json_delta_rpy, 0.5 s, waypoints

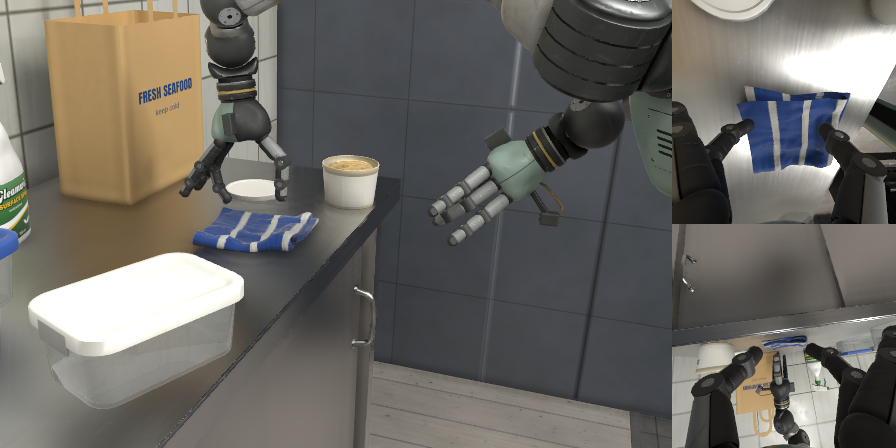R 330 261 71, 38 68 -63, -84 54 9, 50, tips 0 -34 145, 23 103 129, 0 33 147, -23 103 129. L 533 503 52, -12 -10 -99, -54 -83 15, 75, tips 0 50 145, 23 -103 129, 0 -43 147, -23 -103 129. Camera -587 735 423, 89 -30 -35, -31 -95 3

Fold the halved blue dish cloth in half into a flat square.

{"right": {"position": {"x": 0.3, "y": 0.1, "z": 0.2}, "grip": 0.40, "thumb": {"thumb_x": 0.0, "thumb_y": -0.4, "thumb_z": -0.1}, "index": {"index_x": 0.0, "index_y": -0.5, "index_z": 0.4}, "middle": {"middle_x": 0.0, "middle_y": 0.3, "middle_z": -0.3}, "ring": {"ring_x": 0.0, "ring_y": -0.5, "ring_z": 0.3}}, "left": {"position": {"x": 7.9, "y": 6.9, "z": -1.5}, "rotation": {"roll": 2.6, "pitch": 2.1, "yaw": 16.5}, "grip": 0.32, "thumb": {"thumb_x": 0.0, "thumb_y": -14.5, "thumb_z": 0.1}, "index": {"index_x": 0.0, "index_y": 0.2, "index_z": -0.3}, "middle": {"middle_x": 0.0, "middle_y": 22.6, "middle_z": 0.1}, "ring": {"ring_x": 0.0, "ring_y": -0.1, "ring_z": -0.1}}}
